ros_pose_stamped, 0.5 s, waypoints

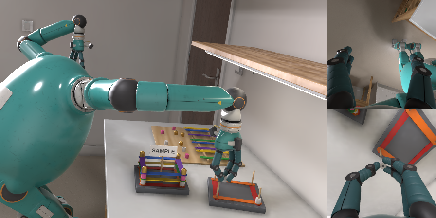R 308 -674 102, 4 0 -100, 100 -1 4, 4, tips 0 -11 145, 12 10 147, -12 11 146. L 264 390 236, 0 -1 -100, 0 -100 1, 126, tips 0 75 145, 12 -74 147, -12 -74 147. Base. Camera -433 -1338 537, 58 78 -25, 82 -57 11
right_pose: {position: {x: 0.3084, y: -0.6744, z: 0.1018}, orientation: {x: 0.712, y: 0.702, z: 0.015, w: 0.016}}
right_gripper: {position: 0.0043}
right_thumb: {thumb_x: 0.0000, thumb_y: -0.0108, thumb_z: 0.1449}
right_index: {index_x: 0.0115, index_y: 0.0103, index_z: 0.1466}
right_middle: {middle_x: -0.0115, middle_y: 0.0108, middle_z: 0.1464}
left_pose: {position: {x: 0.2644, y: 0.3898, z: 0.2358}, orientation: {x: 1.000, y: -0.001, z: -0.001, w: 0.005}}
left_gripper: {position: 0.1261}
left_thumb: {thumb_x: 0.0000, thumb_y: 0.0751, thumb_z: 0.1454}
left_index: {index_x: 0.0115, index_y: -0.0740, index_z: 0.1466}
left_middle: {middle_x: -0.0115, middle_y: -0.0740, middle_z: 0.1466}
base: {forward: 0.0000, left: 0.0000, turn_left: 0.000}

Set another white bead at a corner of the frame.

right_pose: {position: {x: 0.3068, y: -0.6587, z: 0.0927}, orientation: {x: 0.712, y: 0.702, z: 0.015, w: 0.016}}
right_gripper: {position: 0.0000}
right_thumb: {thumb_x: 0.0000, thumb_y: -0.0027, thumb_z: 0.1415}
right_index: {index_x: 0.0115, index_y: 0.0035, index_z: 0.1437}
right_middle: {middle_x: -0.0115, middle_y: 0.0047, middle_z: 0.1442}
left_pose: {position: {x: 0.2645, y: 0.3900, z: 0.2359}, orientation: {x: 1.000, y: 0.000, z: 0.000, w: 0.000}}
base: {forward: -0.0003, left: 0.0001, turn_left: 0.000}
